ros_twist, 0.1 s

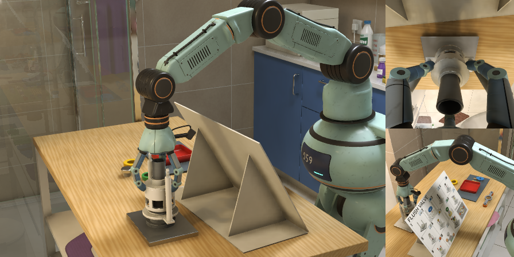R 642 122 121, 0 0 -100, 50 87 0, 68, tips 0 -41 146, 36 22 146, -37 21 146. Base. Camera 1097 1405 695, -37 -88 -30, -92 40 -2

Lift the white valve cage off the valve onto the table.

twist: {linear: {x: 0.000, y: 0.000, z: 0.016}, angular: {x: 0.00, y: 0.00, z: 0.00}}
gripper: {position: 0.053}
thumb: {thumb_x: 0.000, thumb_y: 0.000, thumb_z: 0.000}
index: {index_x: 0.000, index_y: 0.000, index_z: 0.000}
middle: {middle_x: 0.000, middle_y: 0.000, middle_z: 0.000}
cmd_vel: {linear: {x: 0.000, y: 0.000}, angular: {z: 0.00}}
